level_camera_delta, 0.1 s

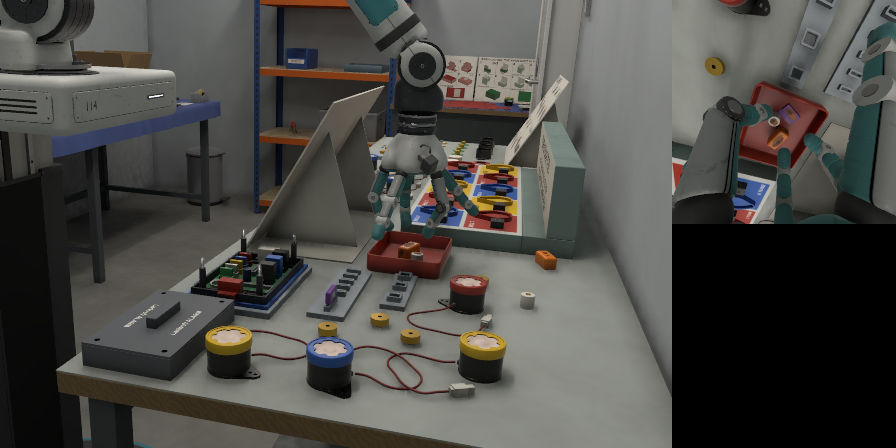R 131 291 1026, 1 100 0, -66 0 75, 53, tips 0 -35 146, 112 -37 129, 20 28 146, -20 28 147, -113 -37 129. Base. Camera 1168, 1 28 96, 100 -4 0

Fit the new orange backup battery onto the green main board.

R519489495500552501501t500499500i500500500m501501500r499501500l499500499
